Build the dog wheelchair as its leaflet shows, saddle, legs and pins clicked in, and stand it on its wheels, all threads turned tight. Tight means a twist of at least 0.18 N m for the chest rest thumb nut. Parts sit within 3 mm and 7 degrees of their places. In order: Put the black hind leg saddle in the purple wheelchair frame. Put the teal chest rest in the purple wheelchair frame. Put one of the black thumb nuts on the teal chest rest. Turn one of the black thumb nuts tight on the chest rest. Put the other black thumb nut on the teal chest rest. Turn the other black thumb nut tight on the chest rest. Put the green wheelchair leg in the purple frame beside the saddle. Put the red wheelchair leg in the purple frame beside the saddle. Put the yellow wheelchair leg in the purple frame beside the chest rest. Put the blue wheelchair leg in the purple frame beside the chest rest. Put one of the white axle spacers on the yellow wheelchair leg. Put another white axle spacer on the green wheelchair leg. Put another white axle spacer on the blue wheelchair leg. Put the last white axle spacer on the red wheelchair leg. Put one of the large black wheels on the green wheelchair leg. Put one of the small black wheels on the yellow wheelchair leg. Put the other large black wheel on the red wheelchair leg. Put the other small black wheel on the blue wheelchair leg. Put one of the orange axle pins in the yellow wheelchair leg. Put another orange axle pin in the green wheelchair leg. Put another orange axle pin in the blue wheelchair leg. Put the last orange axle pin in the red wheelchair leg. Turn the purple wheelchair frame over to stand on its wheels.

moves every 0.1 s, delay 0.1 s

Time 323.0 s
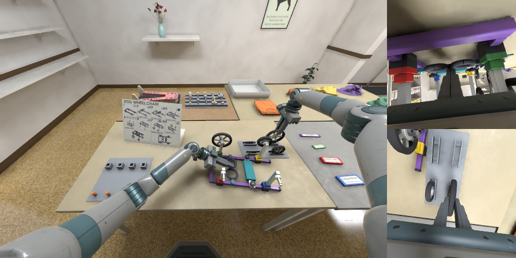C544 R636645402501600500497500600016e629558318 L558668351588546491510499599000e439640295 E500543

R480436481
R474432476499502500500
R470431473499502501500
R467430471499502501500
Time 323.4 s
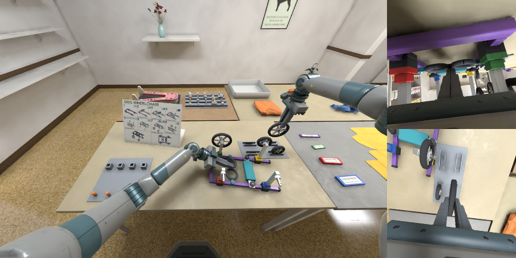C544 R630626396501600501498499600016e636547312 L558669351588546491510499599000e439640295 E500543

R466432470499502501500
R463439467e509469482
R459449464499502500500
R453462459499502500500
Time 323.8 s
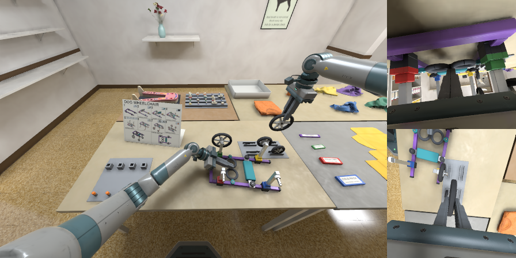C544 R617602385501600501501499600016e643533303 L558668351588546491510499599000e439640296 E500543

R448474455
R443485451499502501500
R440493448499502501500
R438498446499502501500e502492494
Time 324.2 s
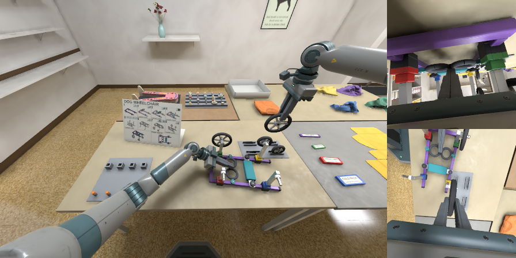C544 R600595369501600501503499600016e646529297 L558668351588546491511499599000e439640296 E500543

R436499445499502501500e498490499
R436499445e494490504
R436499445499502501500e490488508
R436499445499502501500
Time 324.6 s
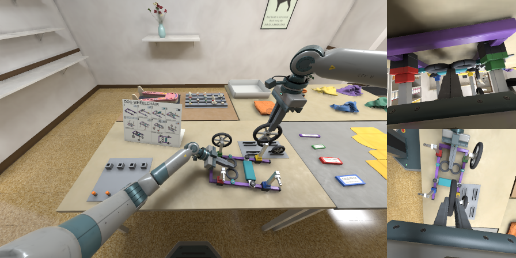C544 R582595353501600501505499600016e646526296 L558668351588546491511499599000e439640296 E500543

R436500445
R436500445499502501500
R437500445e469480526
R437501446499502501500e463476528
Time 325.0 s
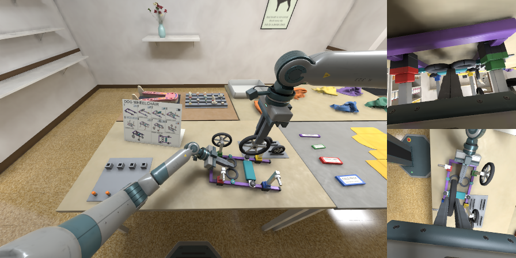C544 R562595334501600501507499600016e640521301 L558668351588546491511499599000e440640296 E500543

R440504448
R447513453498502501500
R455524461
R467540471
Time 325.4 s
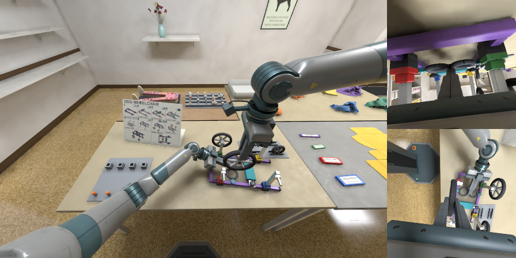C544 R543598317501600501509499600016e627514311 L558668351588546491510499599000e440640296 E500543

R478553481499501501500e471525532
R488562490e480537529
R495565497e487544524
R499562502e493546519
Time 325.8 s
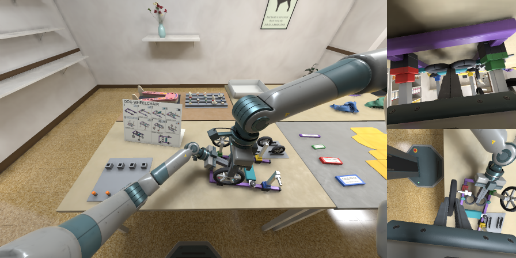C544 R536616311501600500510500599016e616520321 L558668351588546491510499599000e440640296 E500543

R500555505e496543514
R500542506e496534510
R500530505e500524506
R500516503
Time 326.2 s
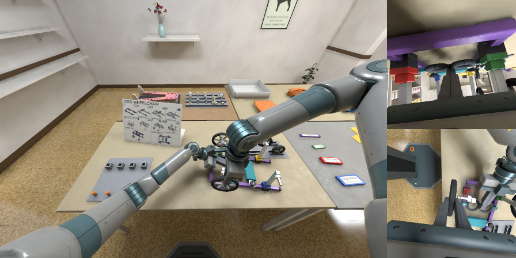C544 R536633313500600499510501599016e613534327 L558668351588546491510499599000e440640296 E500543

R500507501
hold
hold
hold
hold
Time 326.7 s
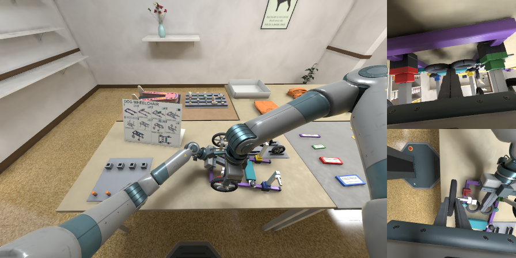C544 R536636313500600500510500599016e613537328 L558668351588546491510499599000e440640296 E500543

R500499500
R501500500
hold
hold
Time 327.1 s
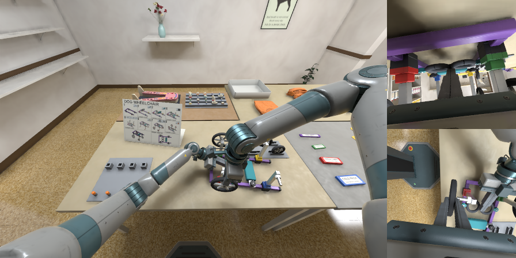C544 R537636314500600500510500599016e613538328 L558668351588546491510499599000e440640296 E500543

hold
R499498500
R499498501
R499498503
R500499505
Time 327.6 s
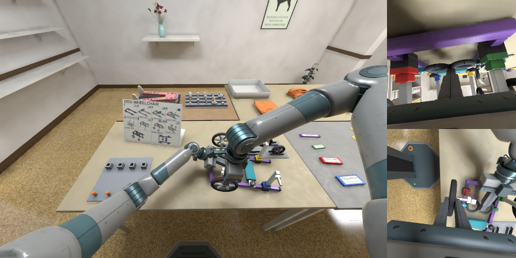C544 R537636314500600500510500599016e614537328 L558668351588546491510499599000e440640296 E500543

R500499507
R501499508
R500499506
hold
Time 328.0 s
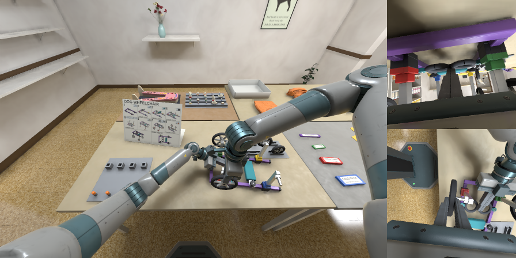C544 R537636316500600500510500599016e614537327 L558668351588546491511499599000e440640296 E500543

hold
hold
hold
R500499504
R501499509
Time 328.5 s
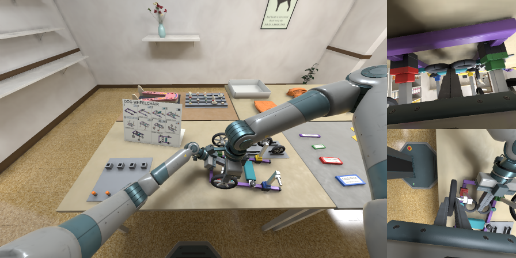C544 R537636317500600500510500599016e614537327 L558668351588546491511499599000e440640296 E500543

R502499516
R502499520
R502499518
R501498512
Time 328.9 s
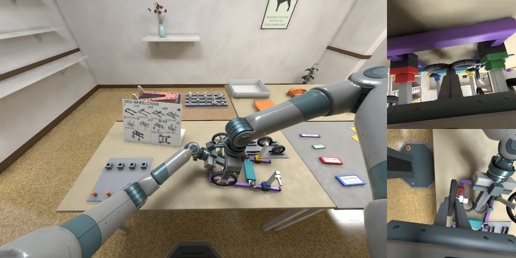C544 R537636321500600499510501599016e615538327 L558668351588546491510499599000e440640296 E500543

hold
hold
hold
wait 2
R500499500500500500511
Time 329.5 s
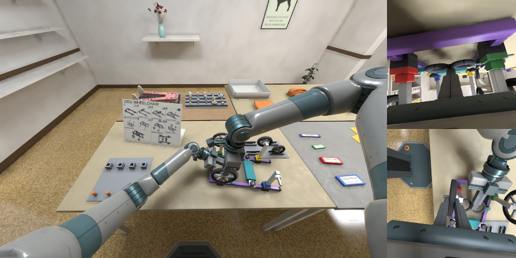C544 R537636324500600499510500599016e616538326 L558668351588546491510499599000e440640296 E500543

hold
hold
hold
R499498499
R499490499e499491499
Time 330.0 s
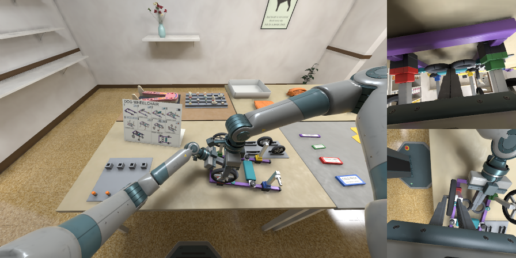C544 R538636324500600499510501599027e616538326 L558668351588546491510499599000e440640296 E500543

R500480500e501484496
R501468500e505475492
R505461500500500500509
R516464502
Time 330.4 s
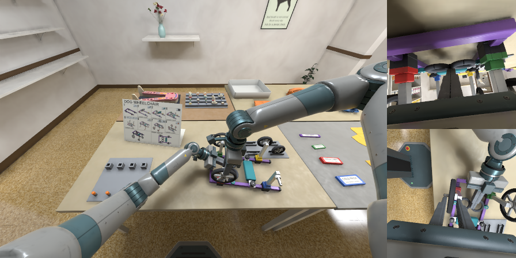C544 R538631325500600500510500599027e617533325 L558668351588546491510499599000e440640296 E500543

R531475506500499500500
R549492510500498500500
R563505514500498500500e555513458
R573513516500498500500e556518452
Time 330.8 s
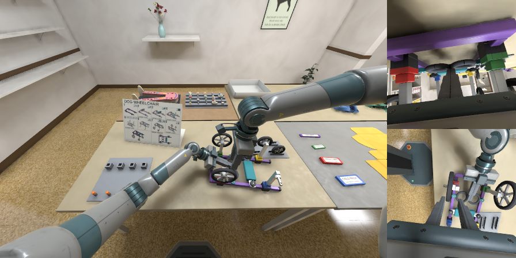C544 R546621327500600500509500600036e627528317 L558668351588546491510499599000e440640296 E500543

R576516517500497500500e553519449
R577517517500497499500e548521449
R576518519500497499500e541522452
R575517522e533520457
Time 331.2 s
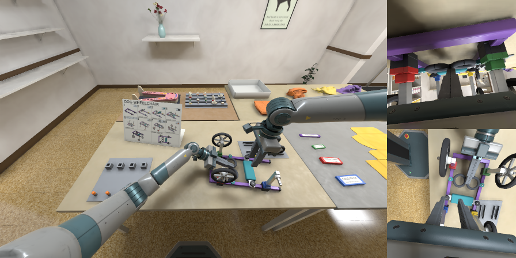C544 R571626333499600500506500600036e646535300 L558668351588546491510499599000e439640296 E500543

R575517525500498499500e524516465
R574515530501497499500
R572515534501497499500
R570515538501497499500
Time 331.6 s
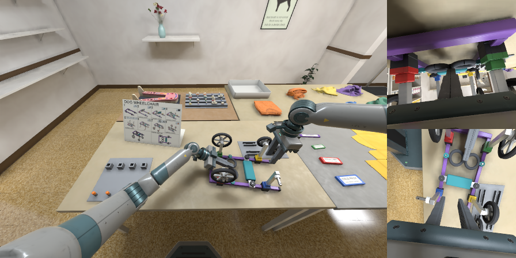C544 R596633342499600499503501600036e656541287 L558669351588546491510499599000e439640296 E500543

R567515541
R561515546501497498500e493505514
R556516551
R549517558501497499500
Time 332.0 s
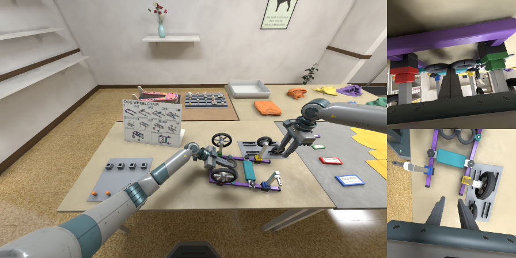C543 R619638356499600499500501600036e657545285 L558668351588546491510499599000e439640296 E500543

R542520561501497499500
R532527555
R523535545
R513542528502499499500
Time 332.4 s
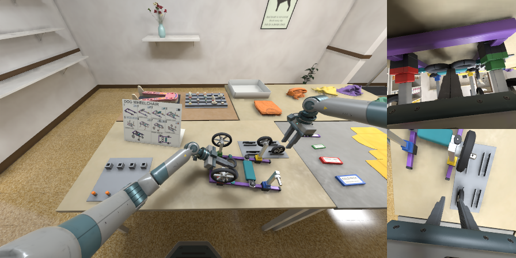C544 R635645375499600499497501600036e650548297 L558668351588546491510499599000e439640296 E500543

R505544515
R500536505
R498523502
hold
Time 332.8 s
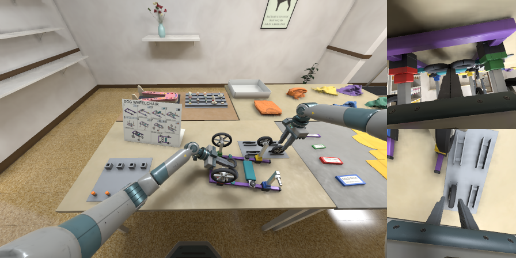C544 R638660382500600499496501600036e644558304 L558668351588546491510499599000e439640295 E500543

R497503501
hold
R498499500
hold
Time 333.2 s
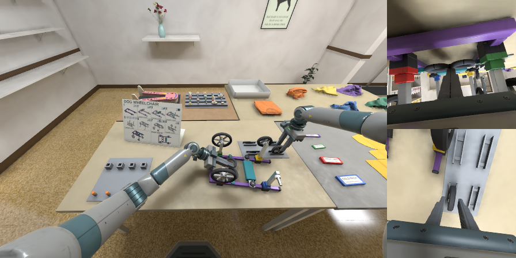C544 R638662382500600500496500600036e644558305 L558668351588546491510499599000e439640295 E500543

R499499499500500500464
hold
hold
hold
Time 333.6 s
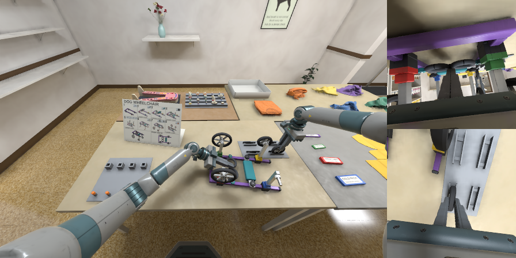C544 R638662383500600500496500600016e644558305 L558668351588546491510499599000e439640296 E500543

hold
R499494499e498496502
R499486499e499491502
R498473497
R496461493
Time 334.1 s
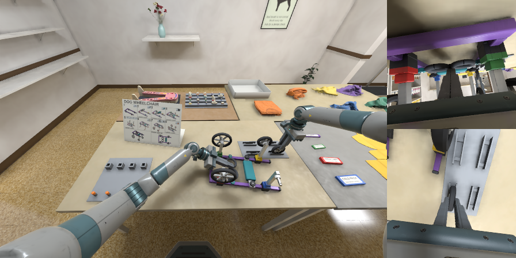C544 R638661383500600500496500600016e644557305 L558668351588546491510499599000e439640295 E500543

R491452484500501502500
R485448472500502504500
R478448460500503506500
R473448451500503507500
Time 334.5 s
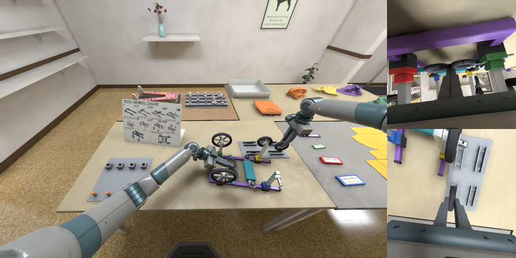C544 R636647378498600501497499600016e649549298 L558668351588546491510499599000e439640295 E500543

R470449446500503508500
R469449444499503509500
R468454442499503509500e522495449
R467459440499503509500e519499450
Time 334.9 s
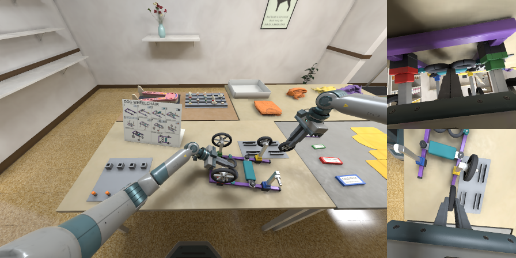C544 R627630362490600502500498600016e659545281 L558668351588546491510499599000e439640296 E500543

R466469437499503509500
R464478434499503509500
R463486432499503509500
R462493430499503509500
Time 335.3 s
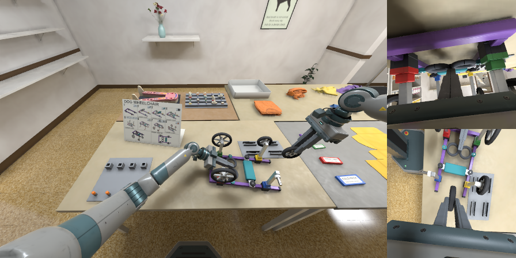C543 R616618341481598503505498600016e666546263 L558668351588546491511499599000e439640296 E500543

R462499431499503509500
R464506434499503509500
R468514444499502508500
R475522455499502506500
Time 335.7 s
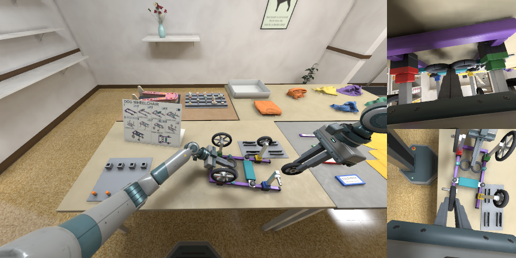C543 R605617318472596504508498600016e670554245 L558668351588546491511499599000e439640296 E500543

R482530471499501504500
R490537486499501503500
R495536497
R498531502
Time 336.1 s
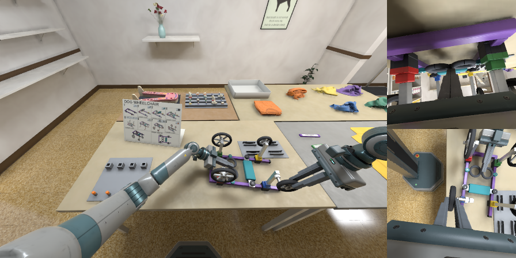C543 R598626307467594504510500599016e670558236 L558668352588546491510499599000e439640296 E500543

R499520503
R500510501
hold
hold
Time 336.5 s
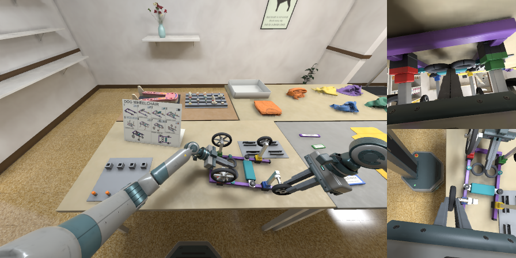C543 R598635307466594503510500599016e670558237 L558668352588546491510499599000e439640296 E500543

hold
hold
R499499503
R499499506
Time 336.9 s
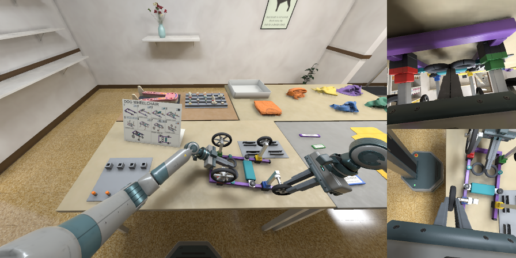C543 R598635307466594504510500599016e670558237 L558668352588546491510499599000e439640296 E500543

R499499508
R500499509
hold
hold
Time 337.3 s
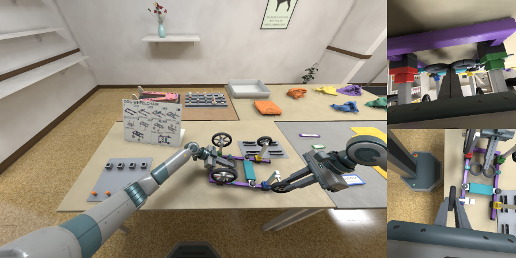C543 R598635310466594504510500599016e670557240 L558668352588546491510499599000e439640296 E500543

R499499501
R499499500
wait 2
R500499504
R500499508
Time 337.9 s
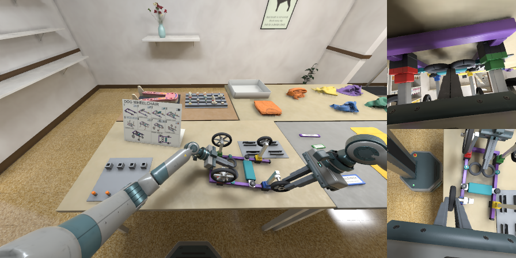C543 R598635311466594504510500599016e670557240 L558668352588546491510499599000e439640296 E500543

R501499515
R501499520
R501499518
R501499512
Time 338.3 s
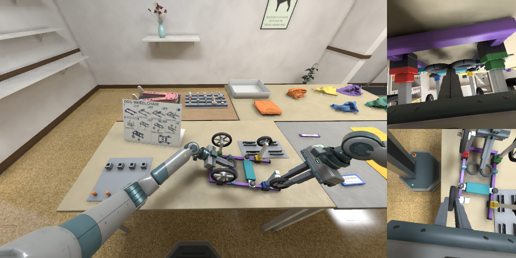C543 R598635315466594503510500599016e670556245 L558668352588546491510499599000e439640296 E500543

R500499506
hold
hold
hold
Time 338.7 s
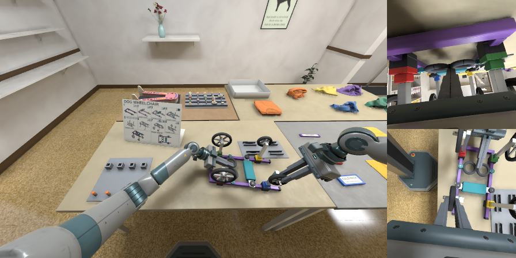C543 R599635318466594503510500599016e669555248 L558668352588546491510499599000e439640296 E500543

hold
hold
R499499500500500500511
hold
hold
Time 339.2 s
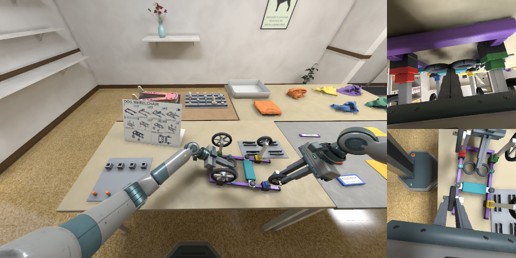C543 R599635318466594503510500599028e670555248 L558668352588546491510499599000e439640296 E500543

R499499499
R499498499 L499503499
R499490499 L499497499
R500481499 L498489499
R502469501500500499500 L491478498499499503500
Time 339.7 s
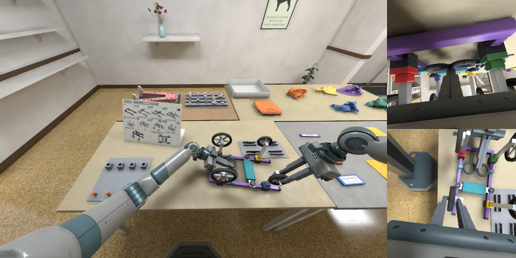C543 R599634318466594503510500599027e669555248 L558668351588547491510500599000e439640296 E500543

R506462503 L481470496497498504530
R518466509499502497500 L464473491494496507500
R533477518498503495500 L448482489492494509500
R550491529497505492500e497491515 L433490486489492512500
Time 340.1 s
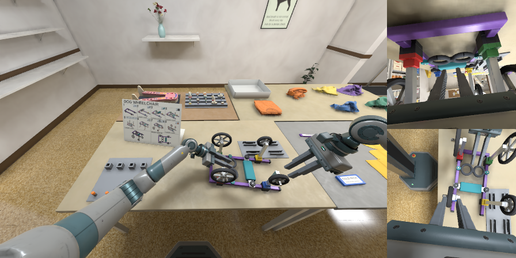C544 R601623320467594504511500599027e669554246 L552660350586550492508503600030e433638298 E500543

R562501536497507490500e497488521 L424496485488491514500e444492492
R569507540497508489500 L419499484487490515500
R573509541497508488500 L417501483487489515500
R575509541497508487500 L416500483487489515500
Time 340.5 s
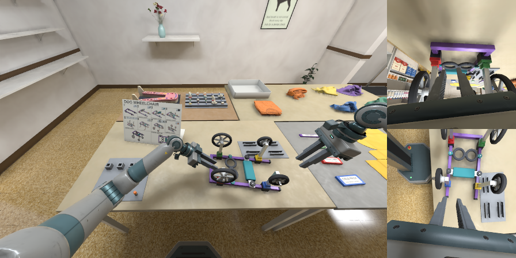C544 R619622331476597502518502598027e669551251 L529658345578562493496516599030e414636294 E500543

R574510541497508487500 L416500483488488516500
R574510541498508487500 L415500483488488516500
R572509540499508488500e488487542 L415501483489487516500
R562508534499507489500e488490537 L415500483490486515500
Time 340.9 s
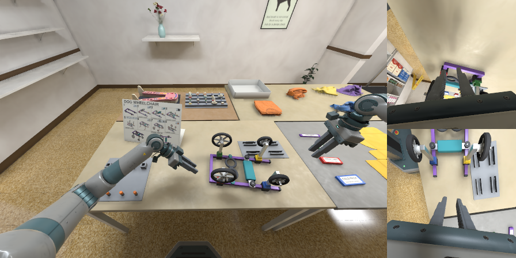C544 R644625346489599500527503596027e666547262 L501658339567574494477528593030e393630289 E500543

R548505526500506491500e489491532 L415500483490486515500
R529503516e493498519 L415499483491485515500
R514500507501502496500e496499512 L415499483491485515500
L415499482492485515500
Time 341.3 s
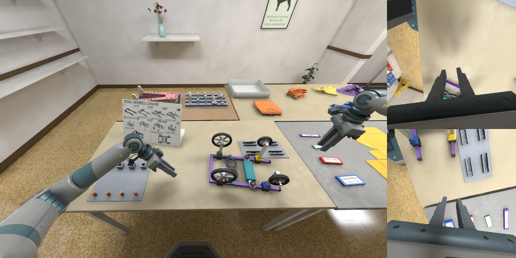C544 R662628356498600499534501594027e663545272 L473659333554584496457532584030e375621280 E500543

L415499483493484515500
L415499483493484516500
L415499484494483515500
L415499484495483515500
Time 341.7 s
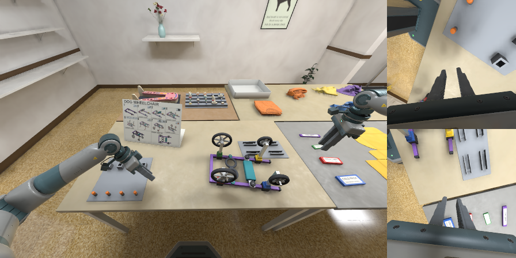C544 R664628357500600500535500594027e663545273 L441658327538593497434529569030e356605266 E500543

L415499484496483515500
L415498483497483515500
L415498483497483515500
L415497483498482515500
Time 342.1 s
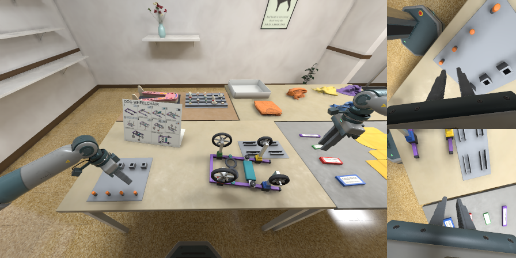C544 R664628357500600500535500594027e663545273 L416658322524597498419521555030e347594256 E500543

L417499484499482514500
L424504485500484513500
L435510488500486512500
L453514490500490509500
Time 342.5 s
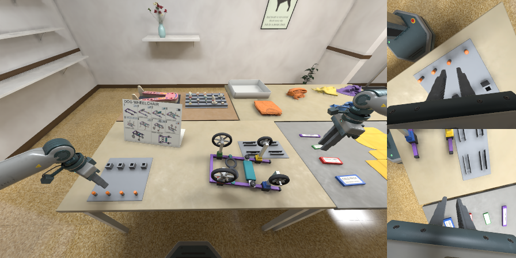C544 R664628357500600500535500594027e663545273 L388658316508600500407508537030e339576244 E500543

L469515494500494506500
L484511496500497503500
hold
hold
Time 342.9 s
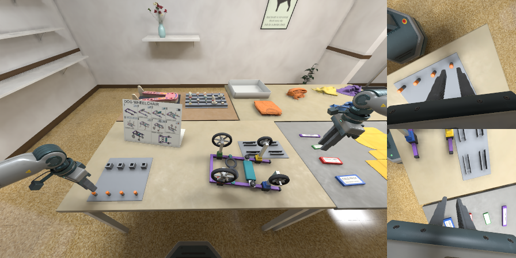C544 R664628357500600500535500594027e663545273 L375663313500600499404500527030e338571241 E500543

hold
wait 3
L501500499
hold
hold
